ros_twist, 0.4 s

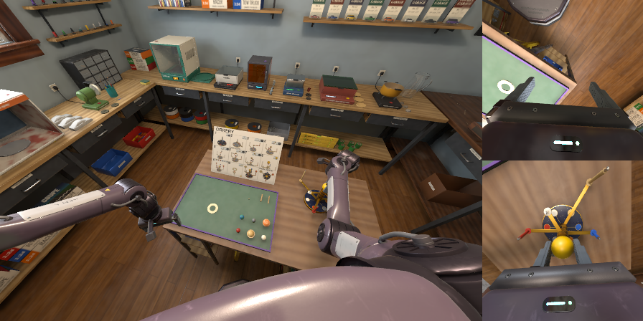R 446 -556 157, 0 0 -100, 71 -71 0, 42. L 459 234 139, 0 0 -100, 0 100 0, 110. Base. Camera 133 -21 855, 64 -17 -75, -26 -97 0

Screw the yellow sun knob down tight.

right_twist: {linear: {x: 0.001, y: 0.000, z: 0.002}, angular: {x: 0.00, y: 0.00, z: -2.04}}
right_gripper: {position: 0.035}
left_twist: {linear: {x: 0.000, y: 0.000, z: 0.000}, angular: {x: 0.00, y: 0.00, z: 0.00}}
left_gripper: {position: 0.110}
cmd_vel: {linear: {x: 0.000, y: 0.000}, angular: {z: 0.000}}
